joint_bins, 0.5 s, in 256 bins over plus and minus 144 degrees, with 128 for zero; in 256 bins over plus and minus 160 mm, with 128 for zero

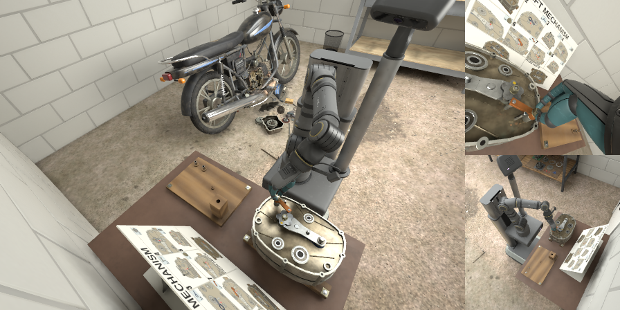R joints -15 -26 10 119 -32 67 67, 364 61 142, 5 -2 -100, 83 -56 5, 0, tips 6 31 103, 14 48 105, 6 38 53. Torso joints 351. Base. Camera 700 189 695, -52 -44 -73, -60 79 -6

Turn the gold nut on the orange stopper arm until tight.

128 128 128 128 128 128 128 0 130 128 128 128 130 130 128 128 128 128 128 128 128
